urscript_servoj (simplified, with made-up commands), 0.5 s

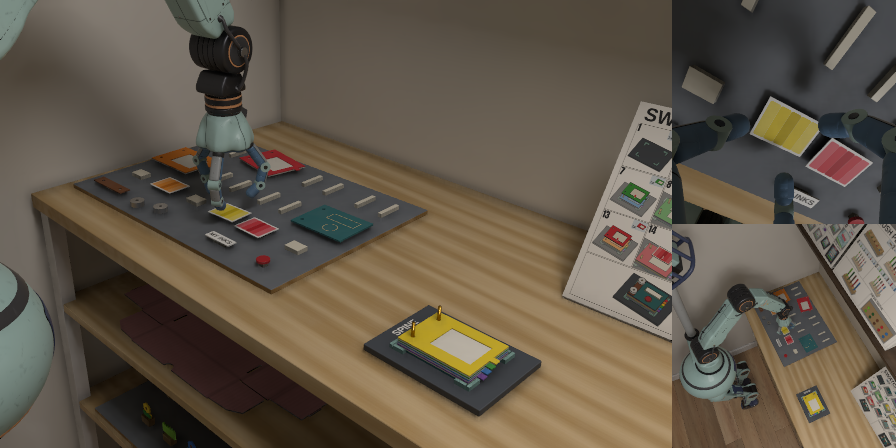R joints -9 32 109 -3 31 96, 445 70 48, 0 0 -100, 9 -100 0, 62, tips 0 -39 141, 34 20 141, -34 19 141. Torso joints 272. Base. Camera -264 -878 580, 64 62 -44, 70 -71 2
servoj([-0.1495, 0.5624, 1.9098, -0.0477, 0.5349, 1.6700])
rq_move(143)
set_thumb([0.000, -0.039, 0.141])
set_index([0.034, 0.020, 0.141])
set_middle([-0.034, 0.019, 0.141])
set_torso([0.272])
set_base([0.000, 0.000, 0.0000])

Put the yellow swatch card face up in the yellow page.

servoj([-0.1481, 0.6031, 1.9187, -0.0505, 0.4722, 1.6592])
rq_move(144)
